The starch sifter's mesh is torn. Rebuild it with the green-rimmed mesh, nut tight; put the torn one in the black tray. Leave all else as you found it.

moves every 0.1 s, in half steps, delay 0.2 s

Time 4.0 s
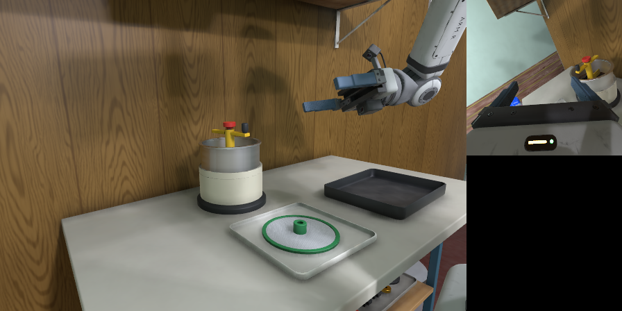C513 R544504388404507473477537590110e593432342

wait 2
R500498500
Re498508490
Re499514484
Re497520478
Re497522476
Re497526474
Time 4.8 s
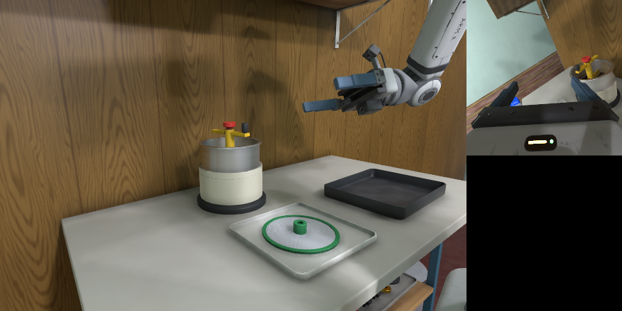C513 R544504388404507473477537590110e593433340

R500498502e497530472
Re497534472
Re497536470
Re497538470
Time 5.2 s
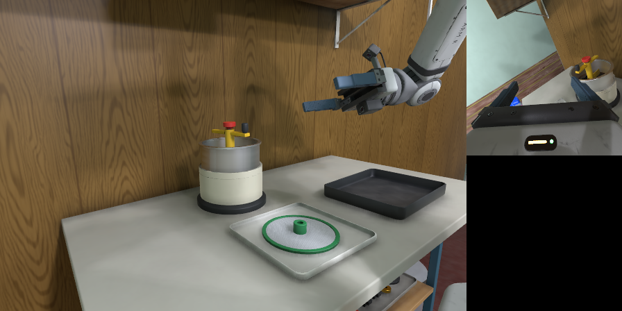C513 R544504388404507473477537590110e592438335

Re497538470
Re497540472
R500500500e497540474
Re497540474
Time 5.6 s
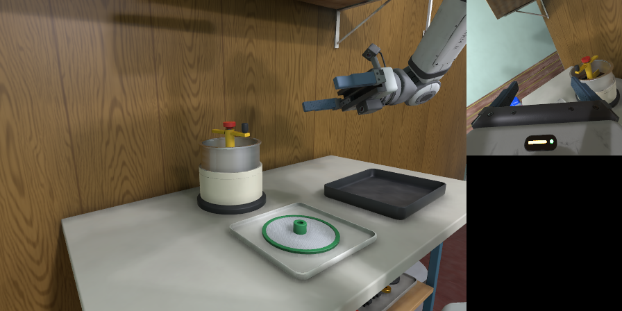C513 R544504388404507473477537590110e592446329

R500500502e497540476
Re497542478
Re497542478
R500500500e499538482
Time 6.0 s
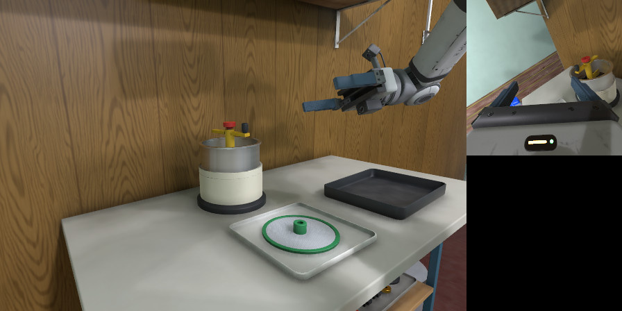C513 R544504388404507473477537590110e591454324

Re499532484
Re498524490
R500502500e498520492
Re500514494
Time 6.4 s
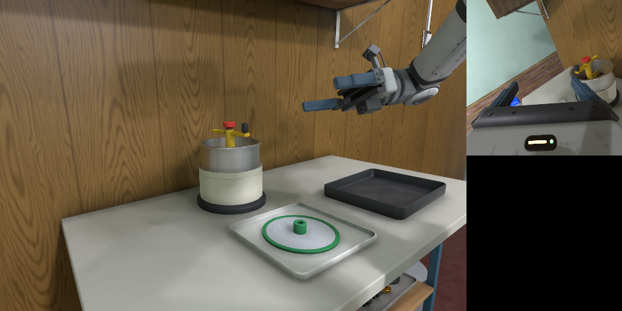C513 R544504388404507473477537590110e591461320

hold
hold
hold
hold
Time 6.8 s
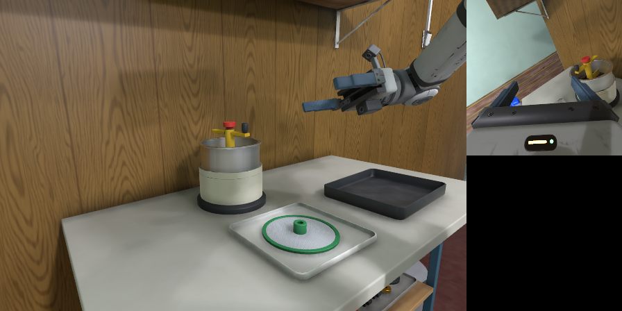C513 R544504387404507473477537590110e590464319

R482500509501500484460
R463500521503502466460
R441502530506502446460
R431510536506504434460
R425514542506506428460
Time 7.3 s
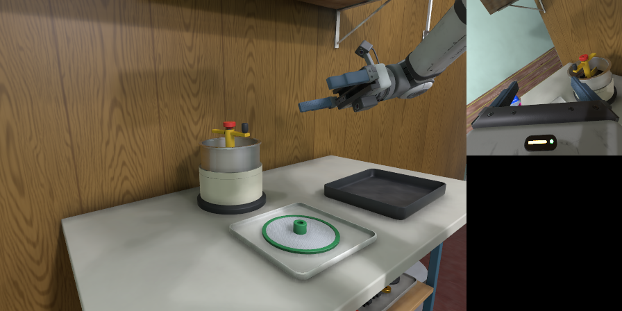C513 R541504389405517473481539590108e590464318

R425514544506510428460
R427514544508510428461
R429514544510512428500
R430516546512512428500
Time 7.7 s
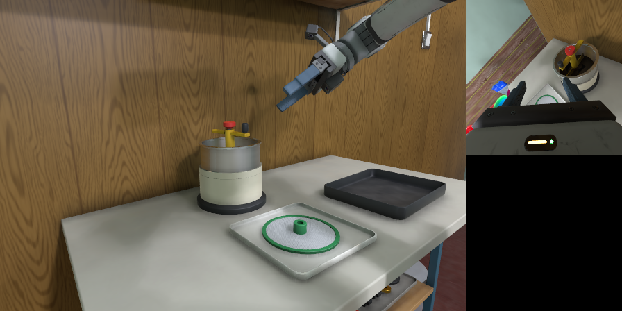C513 R527506397423559477503540592072e588464320

R430516546514514428500
R431518544516514428500
R435518542516516432500
R447520534514514444500
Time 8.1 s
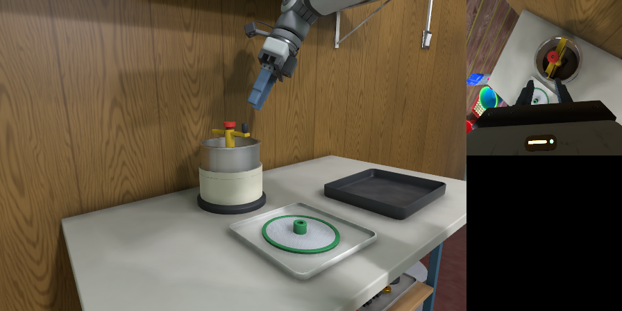C513 R513508406459590488528525593042e578467332

R461520527511510460500
R482514513507504478500
R494506506504502492500
hold
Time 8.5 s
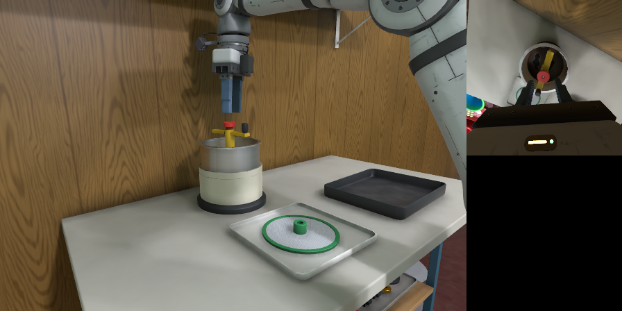C513 R502512413497600498542503591042e561474345

hold
hold
hold
R502516494
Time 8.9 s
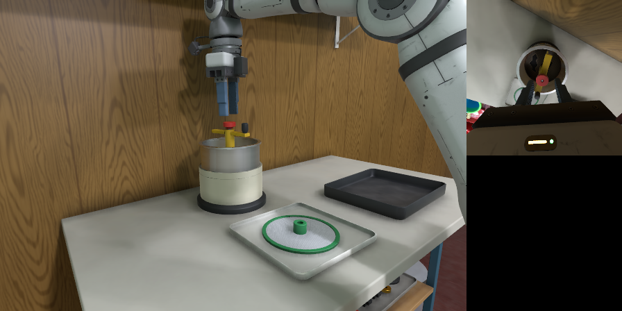C513 R501513414500600500543500590042e559475345

R502532490
R500534490
R500526496
hold
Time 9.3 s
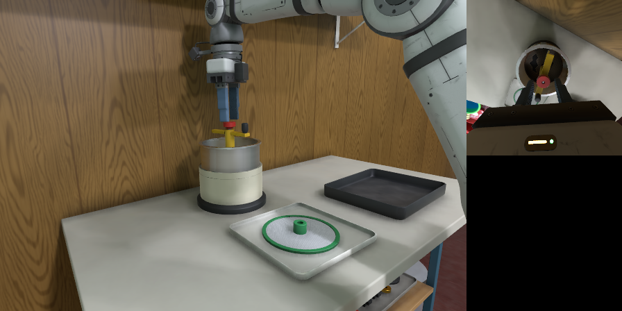C513 R501517413500600500543500590042e560474344

hold
R500500500
hold
hold
hold
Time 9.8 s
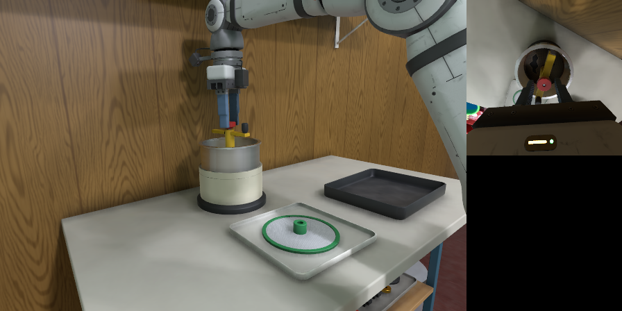C513 R501520412500600500543500590042e561474343

R500500500500500500476
hold
hold
hold
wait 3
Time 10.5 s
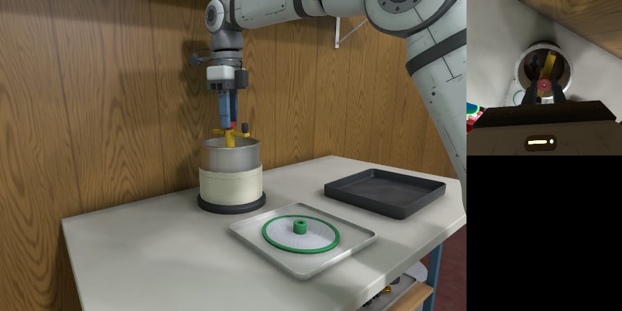C513 R501520412500600500543500590027e561474343

hold
R500500500500496500500
R500500500498484500500
R500500500498448500500
R500500500498410500500
R500500500498386500500
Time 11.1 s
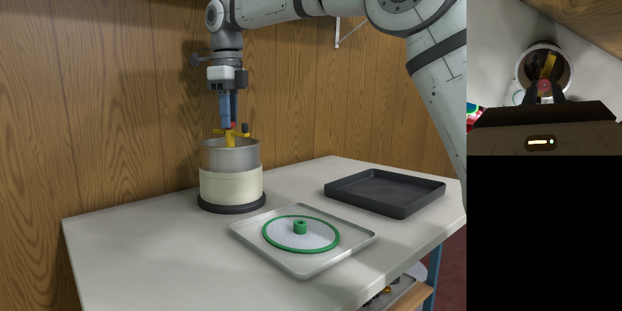C513 R501520412500600500540500592027e561474343

R500500500498382502500
R500500500498382502500
R500500500498384500500
R500500500496384500500
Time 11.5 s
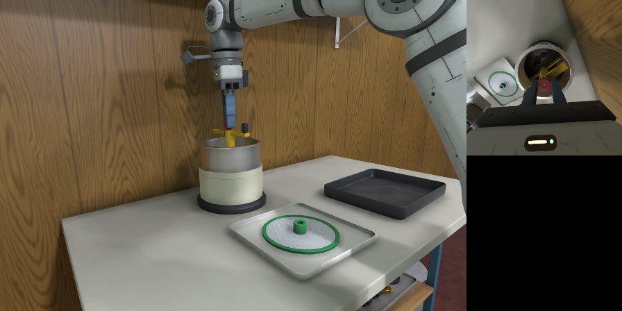C513 R501520413500600500472500596027e561474343

R500500500496384500500
R500500500496384500500
R502500500496384500500
R502500500496382500500
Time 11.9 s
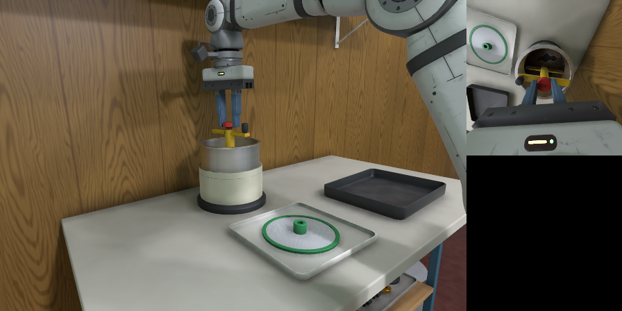C513 R501520413500600501412499547027e561474343

R502500500498382498500
R502500500498384498500
R502500500498384498500
R502500500498384498500
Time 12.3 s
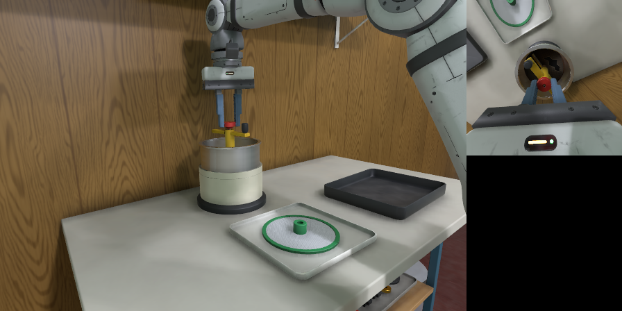C513 R501520413499600501409500459027e561474343

R502500500498384498500
R502500500498384498500
R502500500498384500500
R502500500498382500500
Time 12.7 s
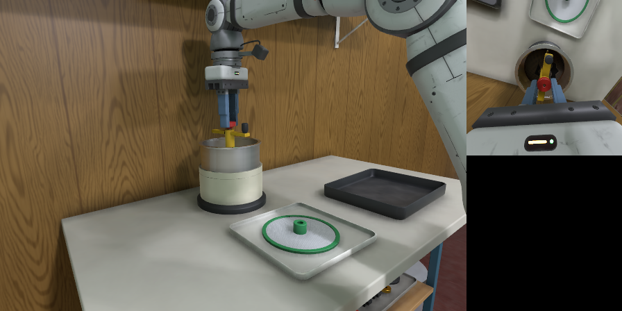C513 R501520413500600500456500410027e561474343

R502500500498382500500
R502500500498384500500
R502500500498384498500
R502500500498384498500
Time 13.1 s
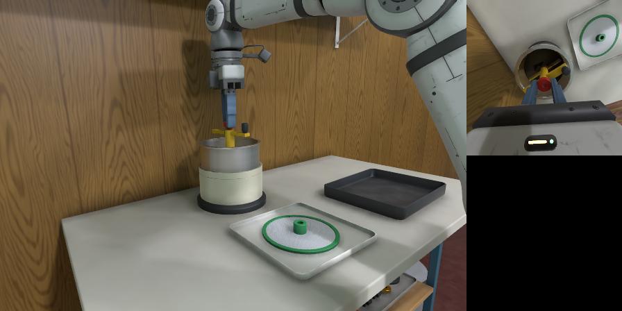C513 R501520412499600500534501406027e561474343

R502500500496384500500
R502500500496384498500
R502500500498382498500
R502500500498382500500
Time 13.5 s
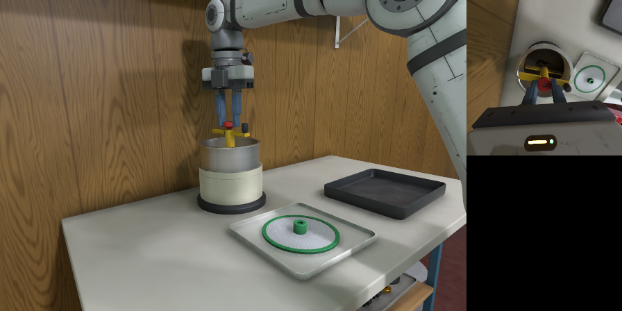C513 R501520412499600501591501459027e561474343

R502500500498392498500
R502500500498428498500
hold
hold
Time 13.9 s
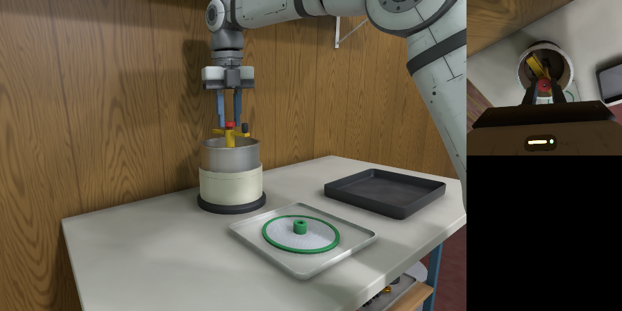C513 R501520412499600500593500536027e561474343

hold
R502500500500504498511
R502500500500516498500
R502500500500552498500
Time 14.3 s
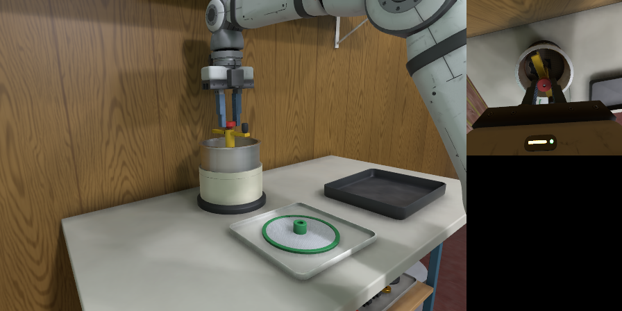C513 R501520412499600500588500548027e561474343

R500500500500590498500
R498500500500614498500
R498500500502618500500
R500498500502618500500
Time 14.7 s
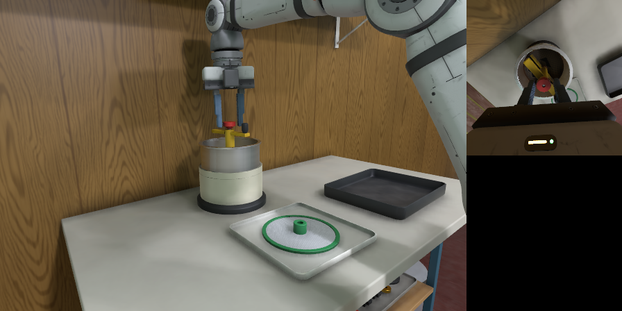C513 R501520412500600500600500508038e561474343

R502498498502618500500
R500500500500620498500
R500500500500618498500
R500500500502618500500
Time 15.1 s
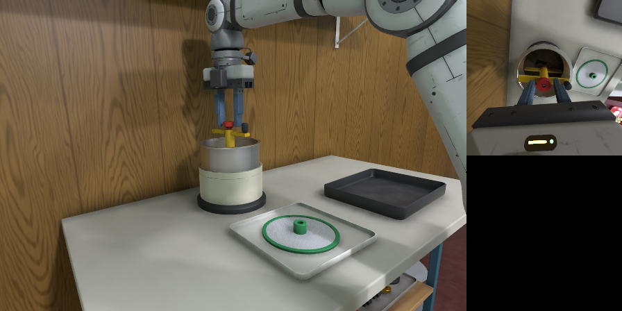C513 R501520412500600500574500433038e561474343

R500498500502618500500
R500498500502618500500
R500500500500618498500
R500500500502618498500
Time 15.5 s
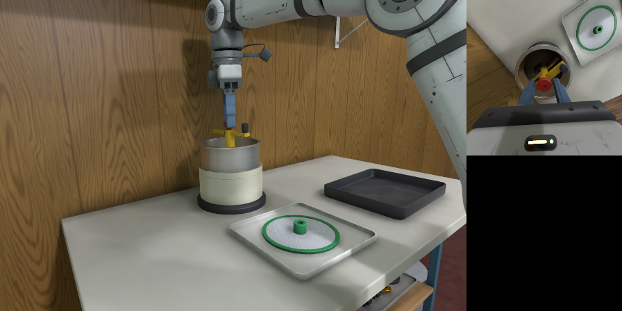C513 R501519412500600500501500400038e561474343

R500500500502618500500
R500500500502618500500
R502500500500620500500
R500500500500620500500
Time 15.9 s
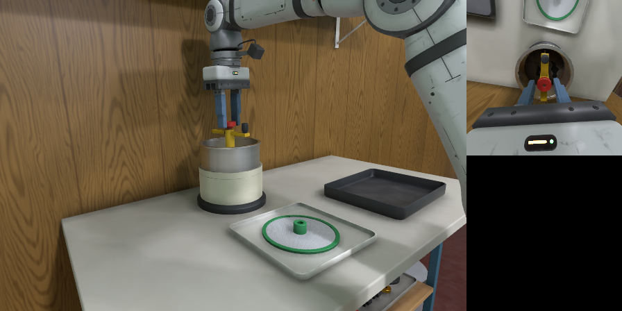C513 R501520413500600500428500430038e561474343

R500500500502618500500
R500498498502618498500
R500500498502618498500
R500500500500618500500
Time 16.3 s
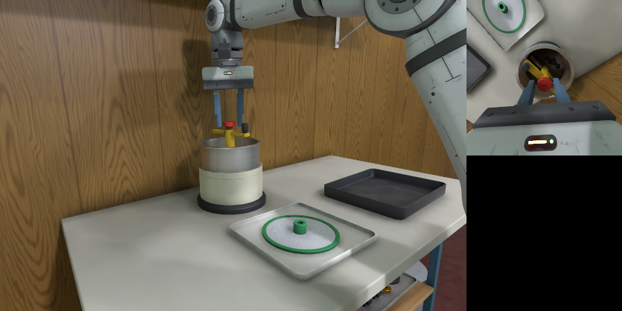C513 R501520413500600500400500505038e561474343

R500500500502618500500
R500498500502618500500
R500500500502618500500
R500500500502618500500
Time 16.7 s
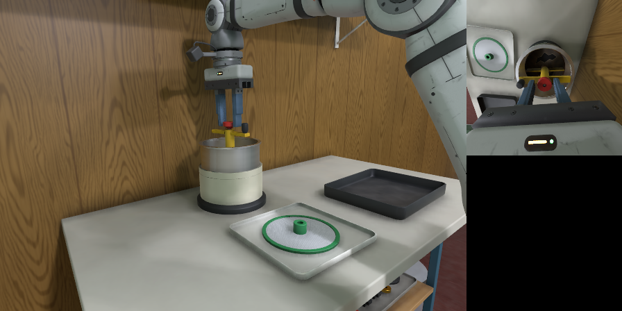C513 R501520412500600500435500576038e561474344

R500500500502612500500
R500500500500574500500
hold
hold
